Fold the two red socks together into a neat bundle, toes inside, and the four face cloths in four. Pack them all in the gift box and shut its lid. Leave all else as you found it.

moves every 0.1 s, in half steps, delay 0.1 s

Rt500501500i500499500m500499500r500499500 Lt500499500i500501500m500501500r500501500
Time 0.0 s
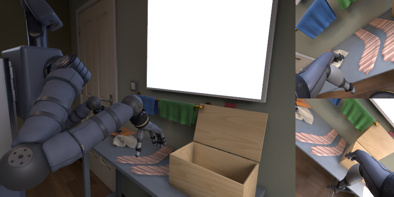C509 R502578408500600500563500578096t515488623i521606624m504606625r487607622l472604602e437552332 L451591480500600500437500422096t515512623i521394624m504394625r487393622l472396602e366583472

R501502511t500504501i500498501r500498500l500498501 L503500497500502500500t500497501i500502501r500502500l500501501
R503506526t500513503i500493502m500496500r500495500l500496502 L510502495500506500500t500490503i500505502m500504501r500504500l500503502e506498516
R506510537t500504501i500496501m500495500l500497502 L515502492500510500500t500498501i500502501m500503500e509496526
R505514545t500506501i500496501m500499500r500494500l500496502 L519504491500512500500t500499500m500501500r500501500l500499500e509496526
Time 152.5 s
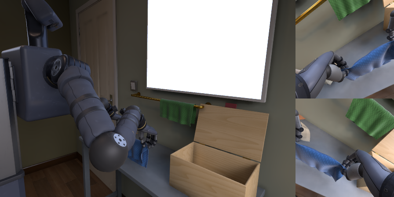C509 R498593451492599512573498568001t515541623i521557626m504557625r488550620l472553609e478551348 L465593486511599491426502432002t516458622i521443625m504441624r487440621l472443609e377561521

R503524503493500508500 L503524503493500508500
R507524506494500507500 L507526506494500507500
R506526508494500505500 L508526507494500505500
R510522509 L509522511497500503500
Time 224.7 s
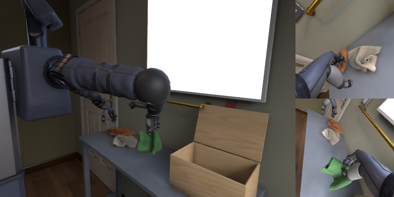C509 R504579457500600504496496600002t515543622i521560625m504561624r487557622l472558609e503509355 L433590539500600500427500432062t515492624i521415625m504415625r487414621l472411609e342519551

R513486441502528501500
R514488437502528501500
R513490435502528499500
R513490433501528498500
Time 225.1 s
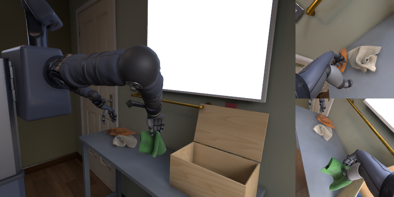C509 R507576444501600506518494598002t515543622i521560625m505561624r487557622l472558609e495497344 L433590539500600500427500432062t515492624i521415625m504415625r487414621l472411609e342519551

R515490434502528499500
R519492435502528499500
R521494435502526501500e451476467
R524496440502522499500e455484470
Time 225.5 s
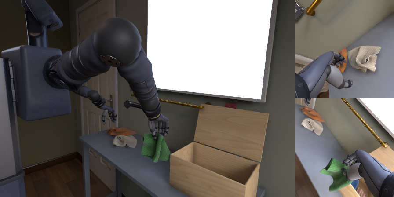C509 R511574429504600507539492592002t515543622i521560625m505561624r487557622l472558609e485486336 L433590539500600500427500432062t515492624i521415625m504415625r487414621l472411609e342519551

R527498445502522499500
R529500450501520498500
R532500455501518498500
R533500460501516498500
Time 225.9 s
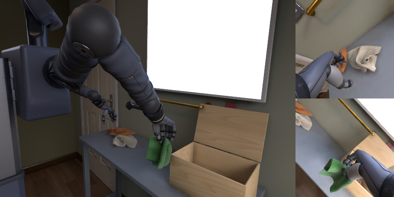C509 R517573416506599508553490584002t515543622i521560625m505561624r487557622l472558609e476483331 L433590539500600500427500432062t515492624i521415625m504415625r487414621l472411609e342519551

R530502461501514498500
R530504463502512499500
R529504467502512499500
R526504470501512498500
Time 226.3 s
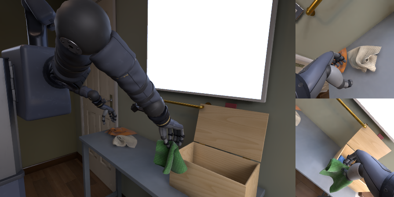C509 R524573408508599509562488577002t515543622i521560625m505561624r487557622l472558609e472482329 L433590539500600500427500432062t515492624i521415625m504415625r487414621l472411609e342519551

R525504472501510498500
R522504473501508498500
R519504478501506498500
R510502488
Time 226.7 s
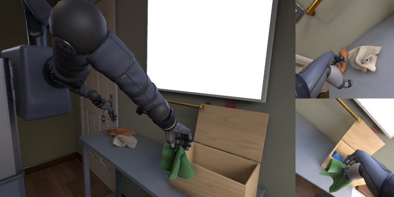C509 R529575401510599509568487572002t514543622i521560625m505561624r487557622l472558609e470483328 L433590539500600500427500432062t515492624i521415625m504415625r487414621l472411609e342519551

hold
hold
hold
hold
